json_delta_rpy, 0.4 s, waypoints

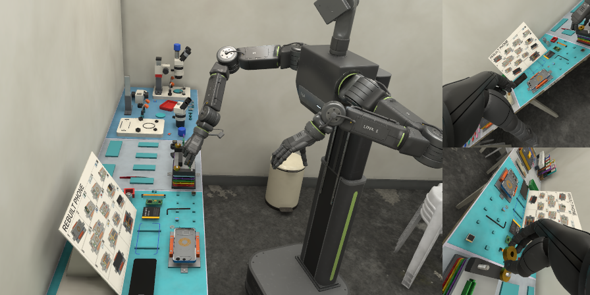R 566 -130 148, 26 -24 -93, 57 82 -5, 19, tips 12 21 104, 21 54 106, 5 53 105, -9 34 48, -18 34 43. L 387 324 387, 0 0 -100, -97 26 0, 81, tips 13 10 103, 18 -89 104, 3 -90 105, -11 -90 102, -24 -88 86. Base. Camera 991 1235 1016, -33 -81 -48, -94 34 7

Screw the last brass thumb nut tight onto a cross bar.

{"right": {"position": {"x": -23.4, "y": -23.8, "z": -2.6}, "rotation": {"roll": 0.5, "pitch": 0.4, "yaw": 8.3}, "grip": 0.06, "thumb": {"thumb_x": 2.0, "thumb_y": 12.2, "thumb_z": -3.0}, "index": {"index_x": -1.9, "index_y": -9.5, "index_z": -2.7}, "middle": {"middle_x": -0.2, "middle_y": -4.0, "middle_z": -1.6}, "ring": {"ring_x": 0.3, "ring_y": 0.7, "ring_z": -0.9}, "little": {"little_x": 0.2, "little_y": 0.4, "little_z": 0.0}}, "left": {"position": {"x": 0.1, "y": -1.2, "z": 0.3}, "rotation": {"roll": 0.1, "pitch": 0.0, "yaw": 0.0}}, "base": {"forward": -0.1, "left": 0.1, "turn_left": 0.0}}
